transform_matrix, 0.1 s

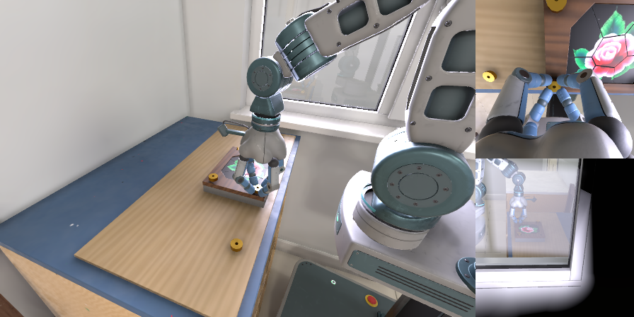R 369 141 60, 0 0 -100, -57 -82 0, 19, tips 0 -20 155, 19 0 156, 0 18 155, -19 0 156. Base. Camera 216 545 393, 40 -76 -51, -87 -49 4
matrix: 0.822 -0.569 -0.002 0.369 -0.569 -0.822 0.002 0.141 -0.003 -0.001 -1.000 0.060; gripper: 0.019; thumb: 0.000 -0.020 0.155; index: 0.019 0.000 0.156; middle: 0.000 0.018 0.155; ring: -0.019 0.000 0.156
base: 0.000 0.000 0.000

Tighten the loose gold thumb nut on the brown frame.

matrix: 0.727 -0.687 -0.002 0.369 -0.687 -0.727 0.003 0.141 -0.003 -0.001 -1.000 0.060; gripper: 0.004; thumb: 0.000 -0.009 0.150; index: -0.003 -0.002 0.143; middle: 0.000 0.001 0.146; ring: 0.003 -0.002 0.144
